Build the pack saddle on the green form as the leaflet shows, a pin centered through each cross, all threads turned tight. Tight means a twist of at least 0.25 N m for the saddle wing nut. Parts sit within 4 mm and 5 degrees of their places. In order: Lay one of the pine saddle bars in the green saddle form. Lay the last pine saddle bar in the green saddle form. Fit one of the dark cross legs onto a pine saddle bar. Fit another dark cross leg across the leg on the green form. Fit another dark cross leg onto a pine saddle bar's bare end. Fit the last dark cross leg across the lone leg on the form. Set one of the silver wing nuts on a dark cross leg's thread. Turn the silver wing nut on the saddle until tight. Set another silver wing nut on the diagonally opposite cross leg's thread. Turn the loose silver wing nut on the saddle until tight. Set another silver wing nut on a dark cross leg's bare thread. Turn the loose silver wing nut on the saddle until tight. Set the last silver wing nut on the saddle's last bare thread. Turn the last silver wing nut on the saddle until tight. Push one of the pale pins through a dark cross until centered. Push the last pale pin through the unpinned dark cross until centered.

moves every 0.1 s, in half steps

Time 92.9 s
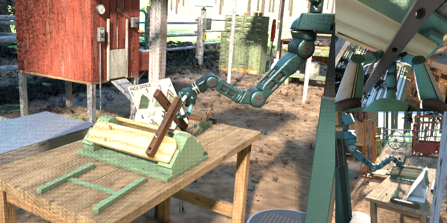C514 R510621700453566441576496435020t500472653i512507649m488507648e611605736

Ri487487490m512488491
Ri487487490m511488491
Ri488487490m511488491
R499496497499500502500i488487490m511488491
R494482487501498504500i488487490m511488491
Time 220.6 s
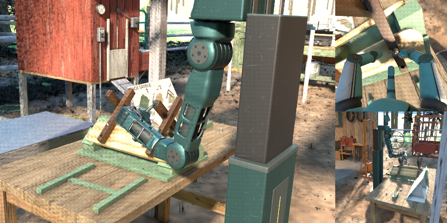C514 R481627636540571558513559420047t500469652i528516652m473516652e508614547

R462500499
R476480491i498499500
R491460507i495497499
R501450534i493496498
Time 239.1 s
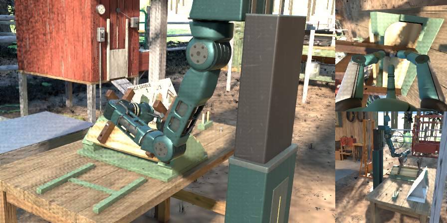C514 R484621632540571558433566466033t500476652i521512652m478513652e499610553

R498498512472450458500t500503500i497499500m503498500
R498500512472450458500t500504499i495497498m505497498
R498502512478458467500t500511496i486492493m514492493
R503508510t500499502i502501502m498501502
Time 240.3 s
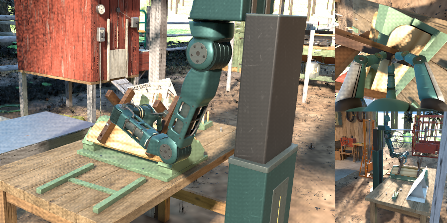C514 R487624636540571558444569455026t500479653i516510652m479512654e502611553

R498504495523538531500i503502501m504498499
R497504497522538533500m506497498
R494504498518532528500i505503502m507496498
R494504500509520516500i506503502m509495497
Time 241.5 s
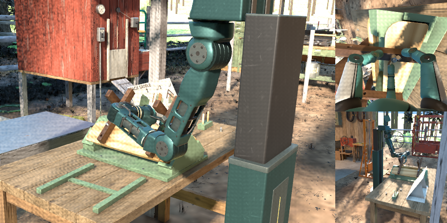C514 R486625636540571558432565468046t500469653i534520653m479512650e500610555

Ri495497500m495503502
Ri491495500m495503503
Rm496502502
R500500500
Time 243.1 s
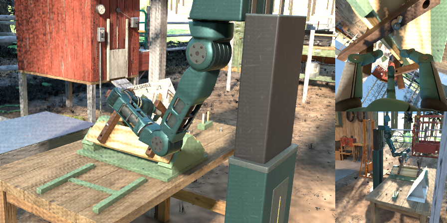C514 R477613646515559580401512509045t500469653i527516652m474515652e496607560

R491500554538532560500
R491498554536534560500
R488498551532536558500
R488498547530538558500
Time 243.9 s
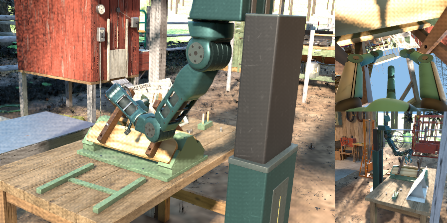C514 R472612665526534590443430543045t500469653i527516652m474515652e489599573

R484494520516550557500
R482492515514552556500
R483488511510554557500
R482484508508554556500
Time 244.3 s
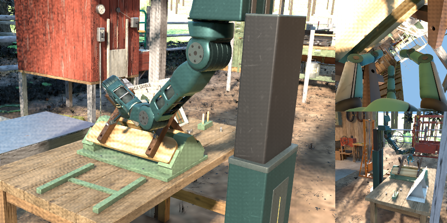C514 R469611668544539581492412547045t500469653i527516652m474515652e484590581

R482480508504554554500
R481478506502554554500
R481476506502556554500
R481476506500556553500
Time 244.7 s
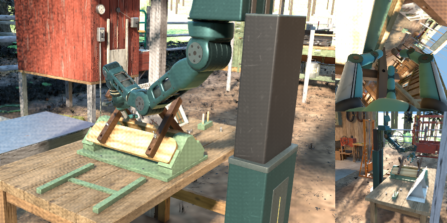C514 R466607669554556563542417538045t500469653i527516652m474515652e480580589

R481476506500556553500
R481476506498556554500
R480474508498556554500
R480472510498556552500
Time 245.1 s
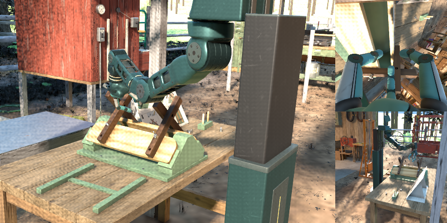C514 R461603669550577540580441514045t500469653i527516652m474515652e481571597

R480474510496556552500
R480474510496556554500
R481474510496556554500
R481474512496556552500
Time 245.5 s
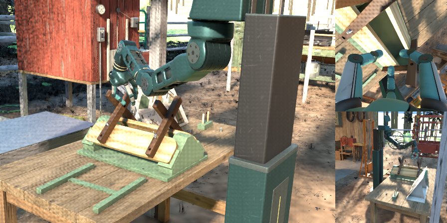C514 R457598671530593522594474479045t500469653i527516652m474515652e485567602

R480476514494556551500
R480476514494554551500
R483478513494548547500
R486484510495540537500
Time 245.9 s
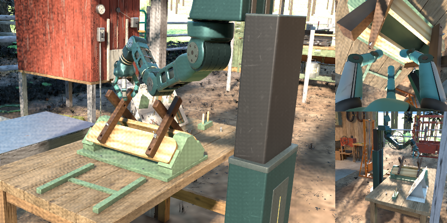C514 R452593673502599511584504445045t500469653i527516652m474515652e490567604

R491490507497528527500
R495496502
hold
R499500497500500500500
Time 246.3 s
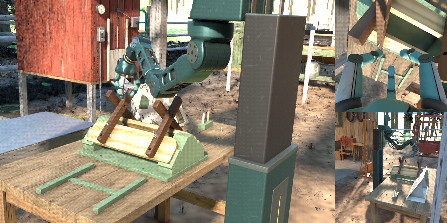C514 R450592674492599510575513435045t500469653i527516652m474515652e492569604

hold
hold
B500500498
B499500493
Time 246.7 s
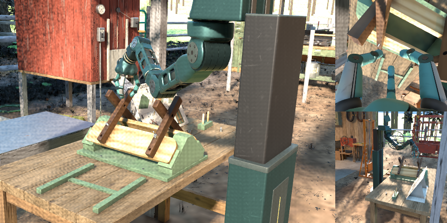C514 R451592674492599510575513435045t500469653i527516652m474515652e492569604

B497500484
B495500473
R504498501 B493500463
R506498502 B491500454
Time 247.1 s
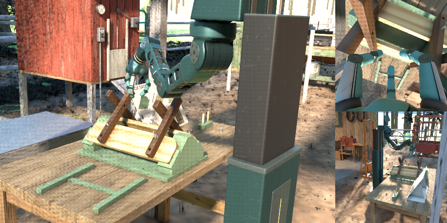C514 R465592680493599511569513429045t500469653i527516652m474515652e499569606

B489500447
B488501439
B487501432
R503500499 B486501426
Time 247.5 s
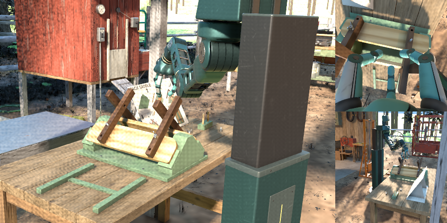C514 R498592687495599512556513418045t500469653i527516652m474515652e517569609

B485501422
B484501418
R502498501 B484501414
B483501412
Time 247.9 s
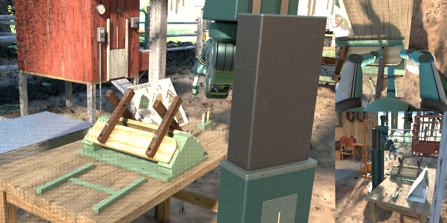C514 R536592688497599513539513409045t500469653i527516652m474515652e542569607

B483502411
B483502412
B484502413
B484501417
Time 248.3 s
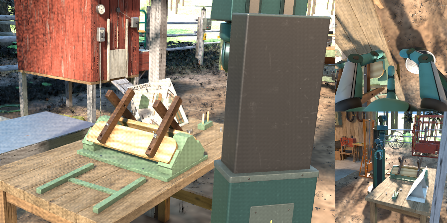C514 R588592678501599513512513402045t500469653i527516652m474515652e568569599

R498500499 B484501421
B485501425
B486501429
R498500499 B488501437
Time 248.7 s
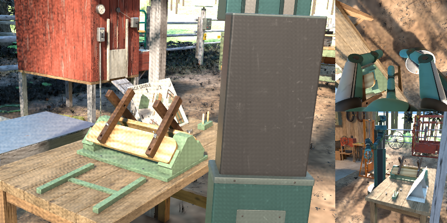C514 R623592660503599513491513401045t500469653i527516652m474515652e588569587

B489501444
R497500503 B491501452
B493501461
B494501470
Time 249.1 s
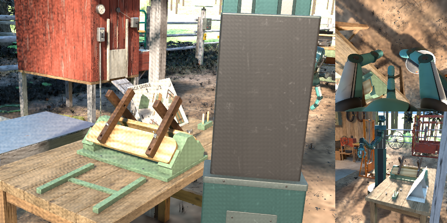C514 R643592646505599512478513403045t500469653i527516652m474515652e600569577

R497500501 B496501479
B498501489
R495500502 B501501497
B507501505
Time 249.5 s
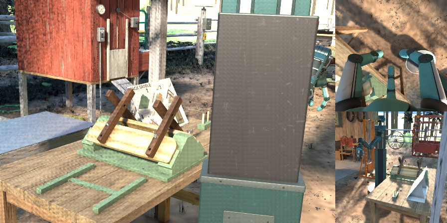C514 R647592642505599512475513404045t500469653i527516652m474515652e603569574

B516501511
B526501516
B534501520
B541501524
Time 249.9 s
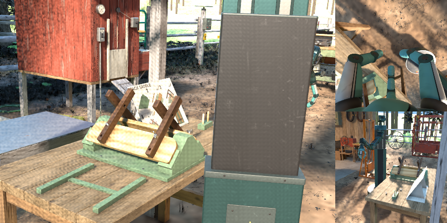C514 R641592656505599513480513403045t500469653i527516652m474515652e600569586

B549502530
B555502535
R497500503 B561502539
B566502542
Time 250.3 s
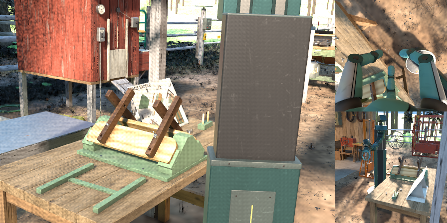C514 R628592686504599513490513401045t500469653i527516652m474515652e594569612

B571503546
B573503549
R497500501 B575504550
B575504550
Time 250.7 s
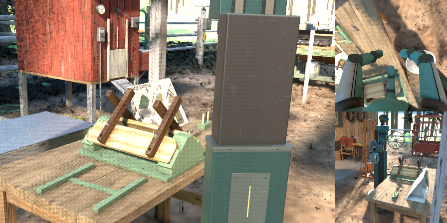C514 R600592729501599513505513401045t500469653i527516652m474515652e581569646

B575504550
B573503547
B571503547
B567503544
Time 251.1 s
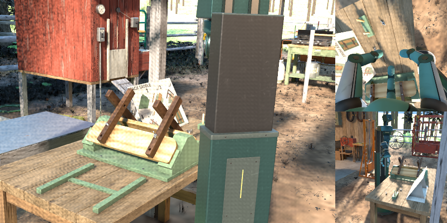C514 R571592764500599513519513403045t500469653i527516652m474515652e562569679

B563503542
B558503538
B552502533
B545502527
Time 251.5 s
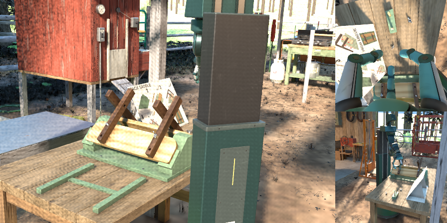C514 R544592787498599513529513405045t500469653i527516652m474515652e544569703

R503498497500500500500 B537501522
B528501517
R506496496 B520501511
B511501506
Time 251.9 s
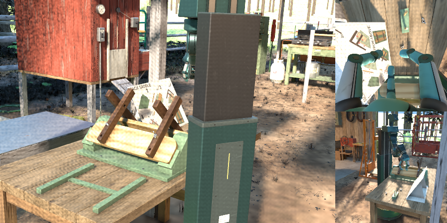C514 R531592797498599512534512407045t500469653i527516652m474515652e534569715

hold
hold
hold
hold
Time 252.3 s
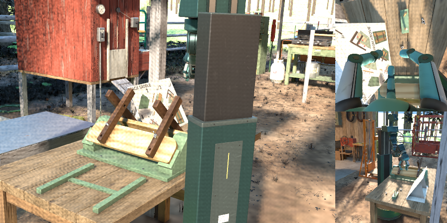C514 R532592797498599513534513407045t500469653i527516652m474515652e534569716

hold
R497502501
hold
hold
